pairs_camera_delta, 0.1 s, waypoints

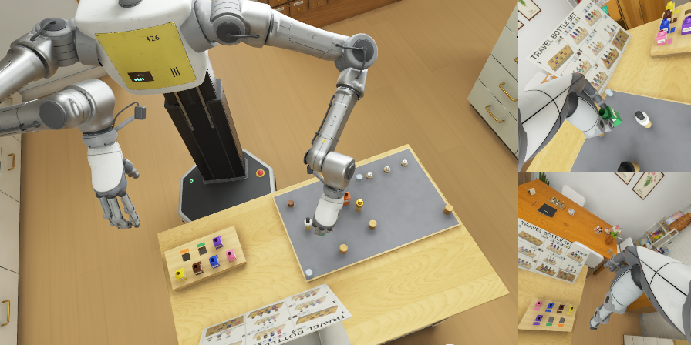R -279 56 833, 13 50 86, 5 86 -50, 104, tips 9 -10 133, 25 112 135, 7 113 135, -11 113 131. L 201 173 1190, 13 49 86, 37 -83 42, 11, tips 15 -31 134, 17 -68 135, 7 -48 68, -11 -47 60. Base. Camera 1253, -13 -50 -86

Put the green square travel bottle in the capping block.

R: position x=+0 y=+0 z=+0 rotation rx=-0.1 ry=+0.1 rz=-0.1 | L: position x=-128 y=+14 z=+1 rotation rx=+1.9 ry=+7.2 rz=+13.2 grip=-11 thumb thumb_x=+1 thumb_y=-13 thumb_z=-4 index index_x=+2 index_y=+13 index_z=-4 middle middle_x=+0 middle_y=+0 middle_z=+0 ring ring_x=+0 ring_y=+1 ring_z=+0 | base forward=+0 left=+0 turn_left=+0.0
